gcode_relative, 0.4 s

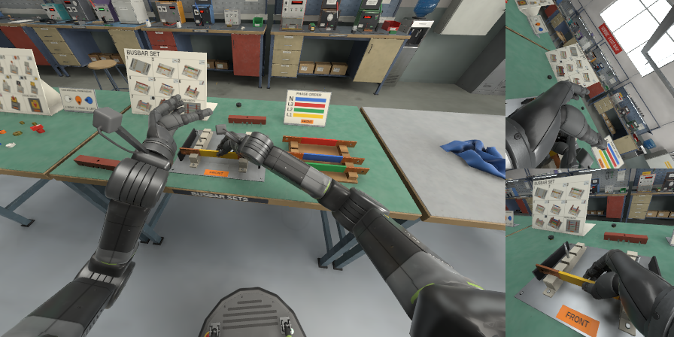R 595 86 58, 16 64 -75, 99 -12 11, 2, tips 15 37 125, 21 55 127, 4 54 125, -13 52 122, -28 50 109. L 515 119 279, 74 -67 8, -67 -74 6, 96, tips 15 12 123, 21 -106 124, 4 -106 125, -13 -107 122, -28 -104 102. Base. Camera 119 -4 479, 67 -5 -74, -6 -100 1

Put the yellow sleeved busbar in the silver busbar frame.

T1 G91 G1 X0.0 Y0.0 Z0.0 A0.0 B0.0 C0.0 S9.2
T1 M100 (thumb) 0.2 -4.4 0.3
T1 M100 (index) -0.1 4.7 0.2
T1 M100 (middle) 0.0 5.2 0.2
T1 M100 (ring) 0.0 4.1 0.1
T1 M100 (little) -0.2 6.4 0.5
